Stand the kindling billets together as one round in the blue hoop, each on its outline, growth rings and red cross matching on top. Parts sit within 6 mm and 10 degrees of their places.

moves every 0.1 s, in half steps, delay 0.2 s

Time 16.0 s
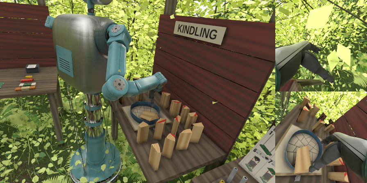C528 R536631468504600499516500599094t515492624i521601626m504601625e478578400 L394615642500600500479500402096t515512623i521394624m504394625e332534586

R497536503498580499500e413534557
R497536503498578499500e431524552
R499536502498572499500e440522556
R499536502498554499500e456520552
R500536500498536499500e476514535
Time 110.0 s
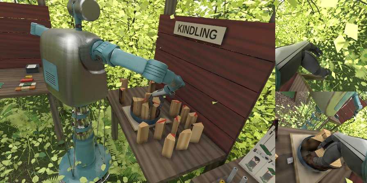C528 R543637466499600501411499546034t515519624i521565625m503573626e525557411 L373615634500600500480500402062t515492624i521415626m504415626e308547572

Rt500505499i500499500m501497499
R500498500t500499500i500501500m500501500
R500496500i500501500m500501500
R500494500t500498500i500502500m500502500
R500482500t500498500i500502500m500502500
R499470502t500495500i500507500m501505500
R500464500t500496500i499512500m501504499
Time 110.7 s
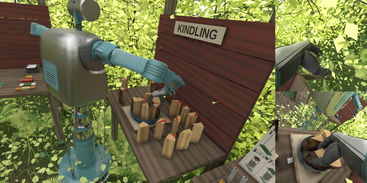C528 R543636466499600501411499546039t515517624i522567625m502575626e525556410 L373615634500600500480500402062t515492624i521415626m504415626e308547572

R500468500t500499500i499509500m501502499
R500480500t500502500m501499499
hold
hold
hold
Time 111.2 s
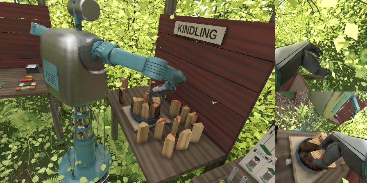C528 R543629466499600501411499546048t515515624i521577625m504578625e524553409 L373615634500600500480500402062t515492624i521415626m504415626e308547572

R509500502500510500500t500496500i500504500m500504500
R519500503500522500500
R536498504502542501500t500497500
R549498507502560501500
R556498508502572501500
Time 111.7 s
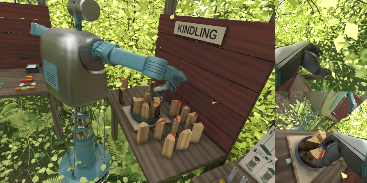C528 R545629466499600501417499556053t515513624i521581625m504581625e524553409 L373615634500600500480500402062t515492624i521415626m504415626e308547572

R559500508503576503500
R562500507504576501500
R562500507503578500500
R562498507503578500500
R560500509503576500500
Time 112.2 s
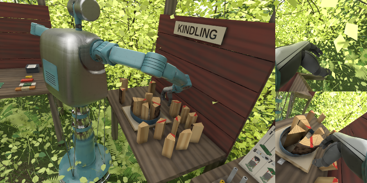C528 R563629468499600504477496597054t515512624i521581625m504582625e522548406 L373615634500600500480500402062t515492624i521415626m504415626e308547572

R560500509503576500500
R559500510504574498500
R549500507503564497500e500496500
R539500506501552498500
R535498508501544498500
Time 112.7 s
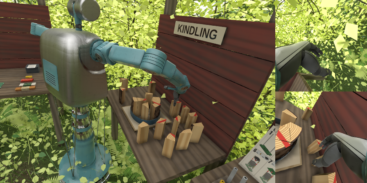C528 R577629470502600506538494592054t515512624i521581625m504582625e522546406 L373615634500600500480500402062t515492624i521415626m504415626e308547572

R532502506501542498500
R530502507501540498500
R529504506501538498500
R530504504501538498500
R536506504503546497500
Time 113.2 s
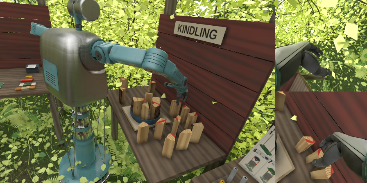C528 R587629472506600505572492569054t515512624i521581625m504582625e524546408 L373615634500600500480500402062t515492624i521415626m504415626e308547572

R547512506503558497500
R549514507503558497500
R536510507500544497500
R522506502500528497500
hold
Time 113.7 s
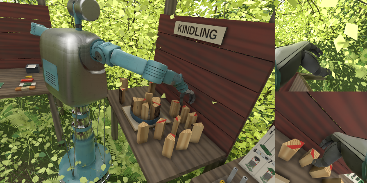C528 R596632473509600504594490533054t515512624i521581625m504582625e525558411 L373615634500600500480500402062t515492624i521415626m504415626e308547572

hold
hold
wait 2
R500508500500502500500
R500518497
R500532497
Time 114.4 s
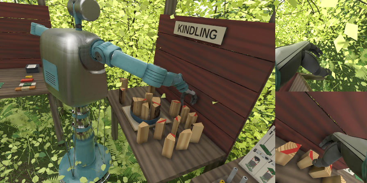C528 R598632474510599503596489526054t515512624i521581625m504582625e526563412 L373615634500600500480500402062t515492624i521415626m504415626e308547572

R500542500
R500538500
R500526500
R500512500
hold
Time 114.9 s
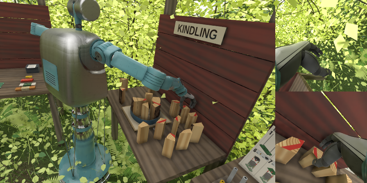C528 R598641473510599503596489525054t515512624i521581625m504582625e525568414 L373615634500600500480500402062t515492624i521415626m504415626e308547572

hold
R500500500t500504500i500497500m500498500
Rt500509500i500492500m500492500
Rt500513500i500488500m500488500
Rt500511500i500489500m500488500
Rt500503500i500490500m500495500
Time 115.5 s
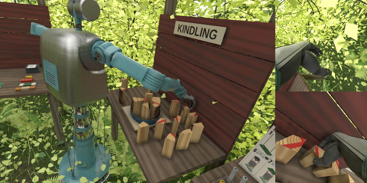C528 R598642473510599503596489525045t515517624i521576625m504577625e525569414 L373615634500600500480500402062t515492624i521415626m504415626e308547572

Rt500504499i501500500m500500499
Rt501512497i500497499m500499498
Rt502520495i500494498m500496498
R500496500i499491498
R500478500t501518496i499488497m500491498
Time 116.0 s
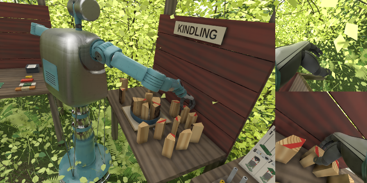C528 R598642473510599503596489525038t516521624i521573625m504575625e525569414 L373615634500600500480500402062t515492624i521415626m504415626e308547572

R500452500500498500500t501517496
R492416501500490500500
R482386500500480500500i500489498
R464376499500462500500
R452382499499446502500
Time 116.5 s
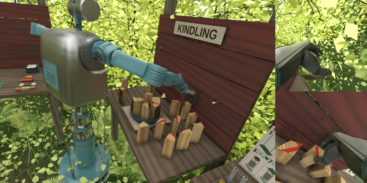C528 R596626473510599503594489532037t516521624i521572625m504574625e525556410 L373615634500600500480500402062t515492624i521415626m504415626e308547572

R447406498500442503500
R453434500502446501500e469428487
R457454498500450500500e471484473
R453470497500444500500
R444486498502436501500
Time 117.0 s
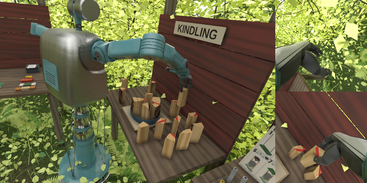C528 R584604473508599507569490571036t516521624i521571625m504574625e517531405 L373615634500600500480500402062t515492624i521415626m504415626e308547572

R439496501502430501500t500518496
R435500503502424501500
R432502500500420503500
R432500500500420503500
R430500499500420500500
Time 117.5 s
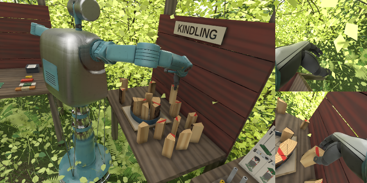C528 R568602473502599510513490599036t516521624i521571625m504574625e514539399 L373615634500600500480500402062t515492624i521415626m504415626e308547572

R429500501500420500500
R429502501500420503500
R432502500500420503500
R432500500499420502500
R429500501499420502500
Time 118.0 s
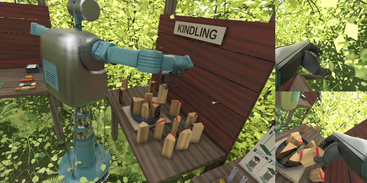C528 R549602472494599509445489583036t516521624i521571625m504574625e518545402 L373615634500600500480500402062t515492624i521415626m504415626e308547572

R429500501499420502500
R430502499499420502500
R432500500500422500500t499517496
R432500500500422500500
R432500500500424500500
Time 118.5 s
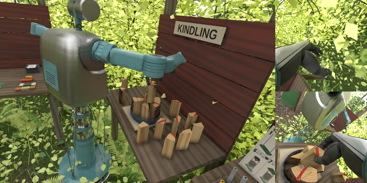C528 R530602472490599503404490525036t515521624i521571625m504574625e524551409 L373615634500600500480500402062t515492624i521415626m504415626e308547572

R433502502499426502500
R442502501499436502500
R459502499499454502500
R474502499500472500500
hold
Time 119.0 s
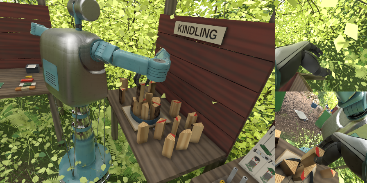C528 R515602472490599496407490465036t514521624i521571625m504574625e529558418 L373615634500600500480500402062t515492624i521415626m504415626e308547572

hold
hold
hold
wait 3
R500500497500502500500
R499502494500506497500
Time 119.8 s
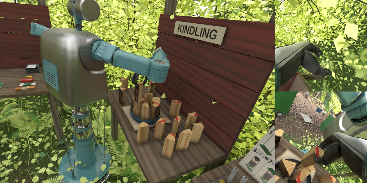C528 R513602472490599496409490460036t514521624i521571625m504574625e530559419 L373615634500600500480500402062t515492624i521415626m504415626e308547572

R499502492501508496500
R499504492501508496500
R499512494
R501524498
R500538500
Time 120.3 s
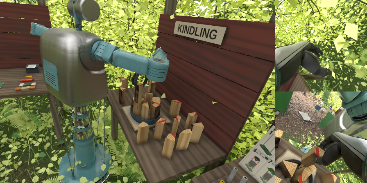C528 R513604470493600497407492465036t514521624i521571625m504574625e528557415 L373615634500600500480500402062t515492624i521415626m504415626e308547572

R499548502t501517496m501493498
R500556503
R500564503
R502566501
R502566501
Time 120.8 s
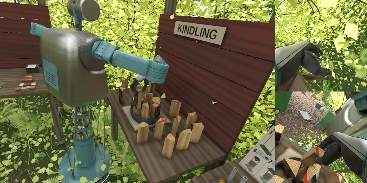C528 R513617471493600497407492465036t515521624i521571625m504574625e529560417 L373615634500600500480500402062t515492624i521415626m504415626e308547572

R500566503
R499566502
R497552500
R496538499
R497524500
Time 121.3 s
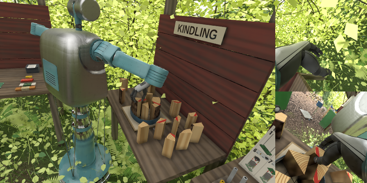C528 R513634471492600496407492465036t515521624i521571625m504574625e529567419 L373615634500600500480500402062t515492624i521415626m504415626e308547572

R497514500
hold
Rt502517496
hold
R500502500
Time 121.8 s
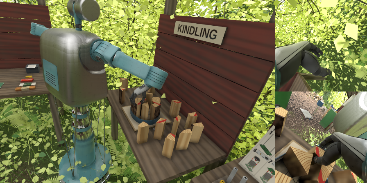C528 R513638471493600497407492465036t515521624i521571625m504574625e529568420 L373615634500600500480500402062t515492624i521415626m504415626e308547572

Rt501513498i500492498m500494499
Rt500504500i500497500m500498500
R500500500t500499500i500501500m500501500
Rt500499500i500502500m500502500
R500496500t500499500i500502500m500502500
R500482500t500498500i500503500m500503500
R500466500t500495500i500506500m500505500
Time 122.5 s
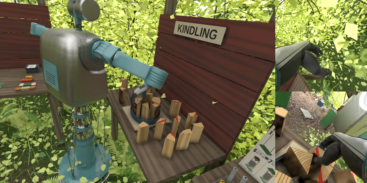C528 R513638471493600497407492465040t515519624i521572625m504575625e529568420 L373615634500600500480500402062t515492624i521415626m504415626e308547572

R498462499i500506500m500504500
R500466500m500502500
R500478500i500502500
hold
hold
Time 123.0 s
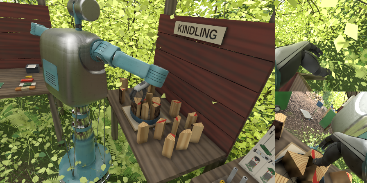C528 R513630471493600497407492465050t515514624i521579625m504580625e529565418 L373615634500600500480500402062t515492624i521415626m504415626e308547572

hold
B499499496
B496497485
B491495470
B486492455
B483490444
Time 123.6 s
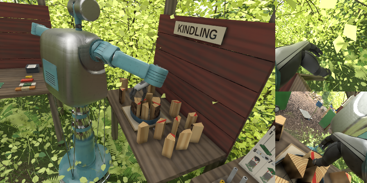C528 R512629467493600497406492468050t515514624i521579625m504580625e525565411 L378615634500600500477500403062t515492624i521415626m504415626e312547575

B480488435
B479488430
B478488430
B479489434
B482490440
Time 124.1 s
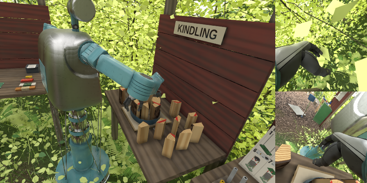C528 R503629432492600499401492491050t515514624i521579625m504580625e501565373 L410615626500600500455500411062t515492624i521415626m504415626e334547584

B486491450
B489493464
B494496479
hold
hold
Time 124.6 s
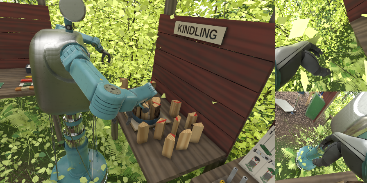C528 R489629406492600500401492510050t515514624i521579625m504580625e480565351 L435615613500600501439500421062t515492624i521415626m504415626e350547587

hold
hold
hold
hold
hold
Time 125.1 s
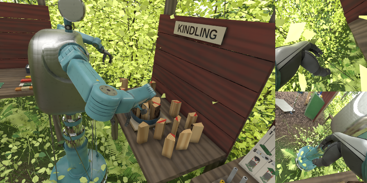C528 R489629405492600500401492510050t515514624i521579625m504580625e480565351 L435615613500600500439500421062t515492624i521415626m504415626e350547587

R506500502500512500500t500496500i500505500m500504500
R512500505500526500500t500490500i500510500m500510500
R524500509500546497500t500485500i500515500m500515500
R532500514500564497500t500484500i500515500m500515500
R537500518500576497500
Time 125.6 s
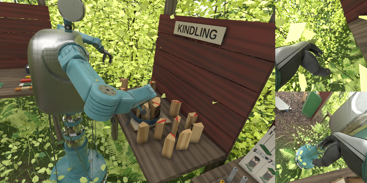C528 R490629406492600501403492523062t515508624i521586625m504586625e479563350 L435615613500600500439500421062t515492624i521415626m504415626e350547587

R538500516500580497500i500505500m500505500
R540500518498580499500
R540500518498582499500
R540500518497582497500
R537500518497580497500
